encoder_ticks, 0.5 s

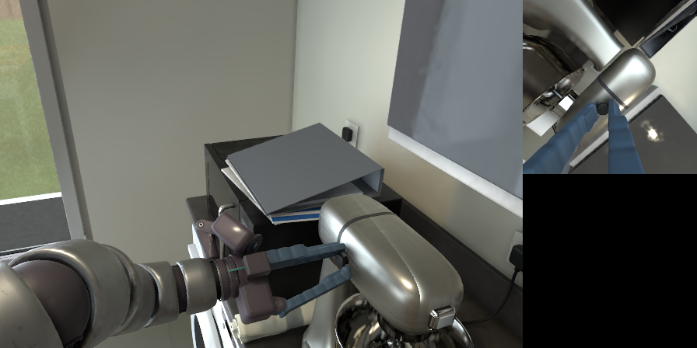R joints -83 6 20 33 -154 30 170, 389 575 1221, 82 57 0, -47 68 57, 26. Torso joints 167. Camera 410 -31 1659, -22 87 -44, 97 25 1
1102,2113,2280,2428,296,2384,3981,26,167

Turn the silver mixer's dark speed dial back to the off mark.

1108,2122,2176,2423,434,2358,3746,18,165
